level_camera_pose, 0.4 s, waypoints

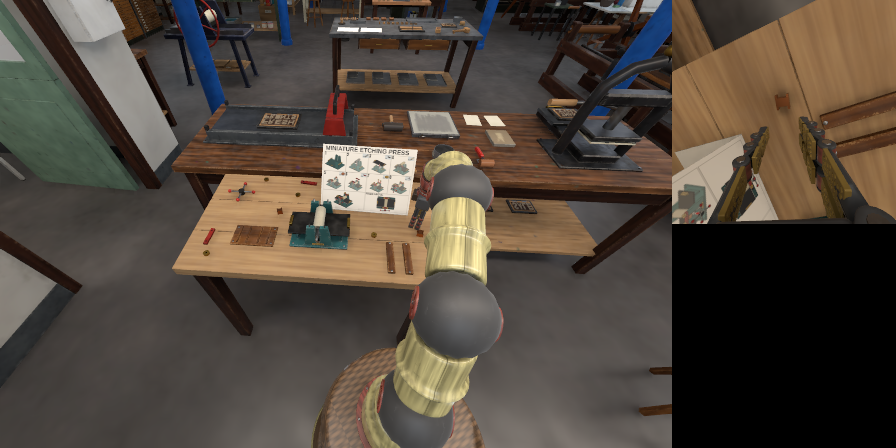R 337 811 737, 2 99 11, -38 10 -92, 44. Base. Head -29 48. Camera 906, 0 75 66, 100 0 0
R584703434502599511462510408044 B500500500 E500500

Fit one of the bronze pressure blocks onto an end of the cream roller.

R593705434500600500472500404044
